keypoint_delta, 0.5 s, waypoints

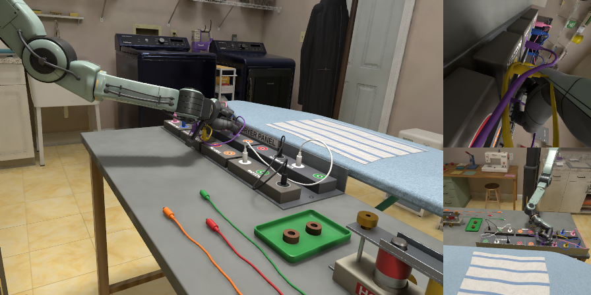R 67 280 1055, 84 42 33, -36 -3 93, 0, tips 20 43 128, 25 66 132, 8 54 76, -13 52 68. Base. Camera 329, 2 31 95, 100 -6 0

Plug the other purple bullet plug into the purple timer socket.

R499498500502496499502496499t507529481i507471477m500500500r500500500 B500500500
